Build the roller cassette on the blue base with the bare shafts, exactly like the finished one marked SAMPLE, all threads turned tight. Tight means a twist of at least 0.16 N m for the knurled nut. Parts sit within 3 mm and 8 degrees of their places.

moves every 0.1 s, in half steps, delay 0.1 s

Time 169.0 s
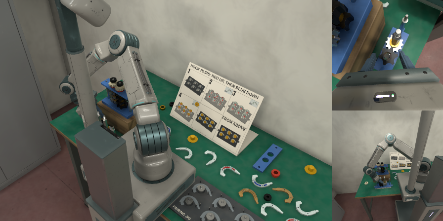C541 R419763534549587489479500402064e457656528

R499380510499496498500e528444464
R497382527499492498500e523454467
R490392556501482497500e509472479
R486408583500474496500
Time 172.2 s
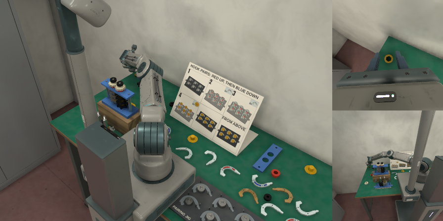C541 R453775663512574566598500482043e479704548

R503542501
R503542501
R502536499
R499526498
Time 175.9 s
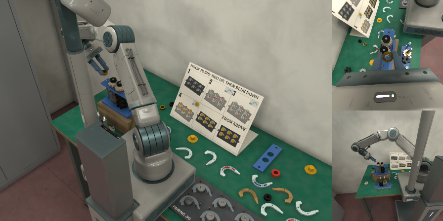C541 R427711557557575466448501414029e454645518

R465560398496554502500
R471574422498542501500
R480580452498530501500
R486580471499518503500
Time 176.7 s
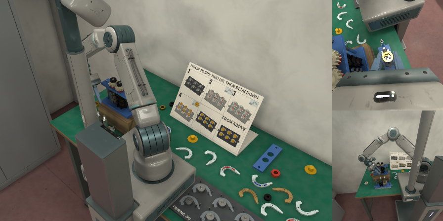C541 R418740533536574444416499445029e454648520

R500524500
hold
hold
hold
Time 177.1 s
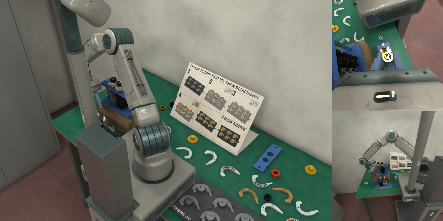C541 R418744533536574444416499445029e453649521

hold
R503514501
R503528501502500499500
R503536501
R502534499
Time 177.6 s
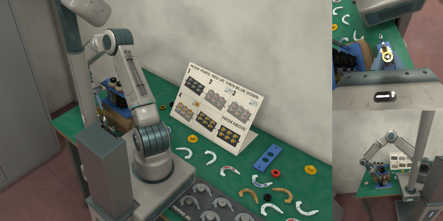C541 R419748533536574444416500445029e453650522

R502540499
R502548499
R500556500
R500554500
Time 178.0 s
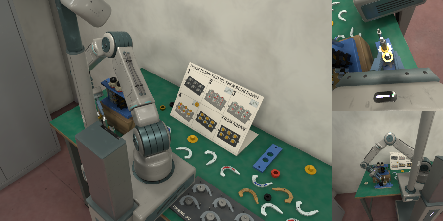C541 R419758533537574444416500445029e450656525

R500544500
R500530500
R500516500
hold
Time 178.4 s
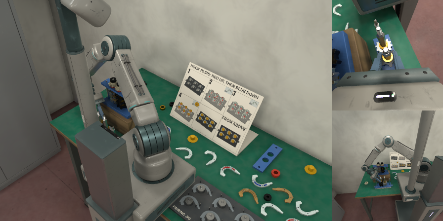C541 R419764533537574444416500445029e449660527

hold
hold
R500498500500500500510
R500498500500500500507
hold
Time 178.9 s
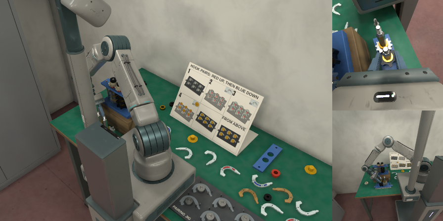C541 R419765533537575444416500445039e449660527

hold
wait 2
R500476500
R496454505
R477438529504502503500
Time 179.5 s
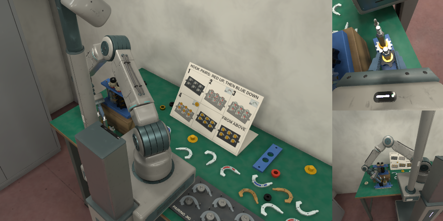C541 R418762533537575444416500445036e450658526

R456442556507504505534
R432462585511504508500
R423488601515506510500
R428506615517506511500
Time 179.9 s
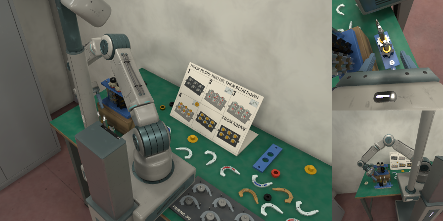C541 R409752545532579448415500447070e446662527

R443512625521508514500
R475514630527508515500
R510518631529510516500
R549520623529510516500
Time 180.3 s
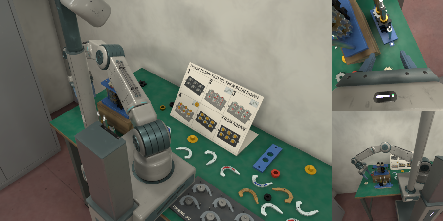C541 R399754567524587457413500451070e442673531

R576522614529510516500
R594518601530510513500
R602518590529508511500
R606518586527508512500
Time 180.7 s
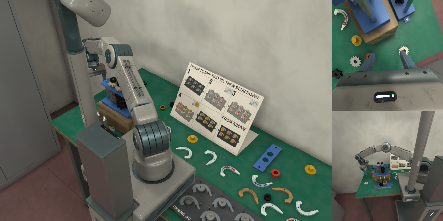C541 R412758590512596474410500457070e452673535

R605520584527508512500
R601526581526508511500
R590536574523508508500
R566558555517506507500
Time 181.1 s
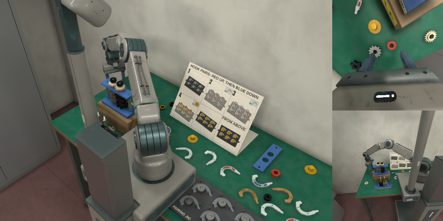C541 R433762606503600491407500462070e466669538

R542572534
R518568513505500502500
R505550504
R500526500
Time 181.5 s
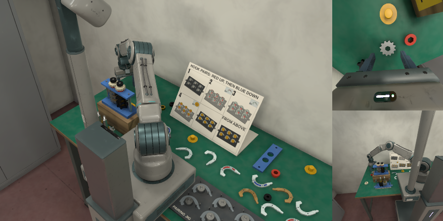C541 R443774614500600499406500465070e471676541

hold
hold
hold
R499522498
R498542496
